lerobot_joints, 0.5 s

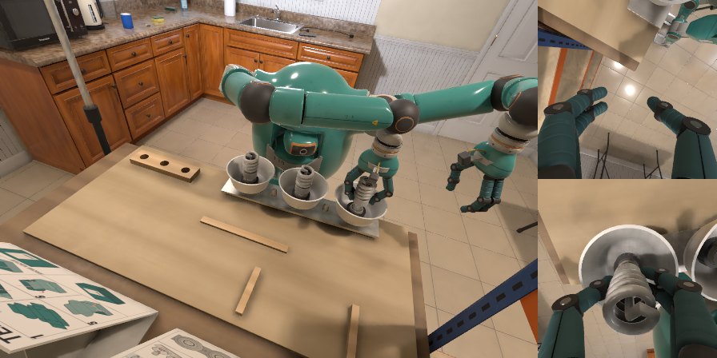R joints 132 5 -70 75 104 -93 -161, 328 220 1000, 0 0 -100, -17 -99 0, 33, tips 0 -25 145, 12 25 146, -12 24 146. L joints 97 125 -57 120 -61 99 -135, 315 435 1065, -1 0 -100, -94 -34 1, 55, tips 0 36 146, 12 -36 147, -12 -36 146. Torso joints 417. Base. Camera 878 64 1462, -74 -14 -65, -26 96 9
{"right_j1.pos": 131.9, "right_j2.pos": 4.9, "right_j3.pos": -70.4, "right_j4.pos": 74.7, "right_j5.pos": 103.7, "right_j6.pos": -93.2, "right_j7.pos": -161.1, "right_grip.pos": 26, "right_thumb_x.pos": 0.0, "right_thumb_y.pos": -25.3, "right_thumb_z.pos": 144.7, "right_index_x.pos": 11.5, "right_index_y.pos": 25.1, "right_index_z.pos": 146.1, "right_middle_x.pos": -11.5, "right_middle_y.pos": 24.5, "right_middle_z.pos": 146.0, "left_j1.pos": 97.3, "left_j2.pos": 124.7, "left_j3.pos": -56.6, "left_j4.pos": 119.9, "left_j5.pos": -60.8, "left_j6.pos": 99.4, "left_j7.pos": -134.8, "left_grip.pos": 44, "left_thumb_x.pos": 0.0, "left_thumb_y.pos": 36.5, "left_thumb_z.pos": 145.7, "left_index_x.pos": 11.5, "left_index_y.pos": -35.6, "left_index_z.pos": 146.7, "left_middle_x.pos": -11.5, "left_middle_y.pos": -35.6, "left_middle_z.pos": 146.4, "t1.pos": 417.3, "forward.pos": 0.0, "left.pos": 0.0, "turn_left.pos": 0.0}

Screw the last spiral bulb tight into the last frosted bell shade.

{"right_j1.pos": 130.9, "right_j2.pos": 4.6, "right_j3.pos": -70.8, "right_j4.pos": 75.3, "right_j5.pos": 102.8, "right_j6.pos": -92.6, "right_j7.pos": -160.8, "right_grip.pos": 15, "right_thumb_x.pos": 0.0, "right_thumb_y.pos": -6.4, "right_thumb_z.pos": 137.8, "right_index_x.pos": 11.5, "right_index_y.pos": 8.8, "right_index_z.pos": 141.3, "right_middle_x.pos": -11.5, "right_middle_y.pos": 8.7, "right_middle_z.pos": 141.1, "left_j1.pos": 97.2, "left_j2.pos": 124.6, "left_j3.pos": -56.7, "left_j4.pos": 119.9, "left_j5.pos": -60.8, "left_j6.pos": 99.4, "left_j7.pos": -134.8, "left_grip.pos": 44, "left_thumb_x.pos": 0.0, "left_thumb_y.pos": 36.7, "left_thumb_z.pos": 145.7, "left_index_x.pos": 11.5, "left_index_y.pos": -35.2, "left_index_z.pos": 146.7, "left_middle_x.pos": -11.5, "left_middle_y.pos": -35.2, "left_middle_z.pos": 146.4, "t1.pos": 417.4, "forward.pos": -0.1, "left.pos": 0.0, "turn_left.pos": 0.0}
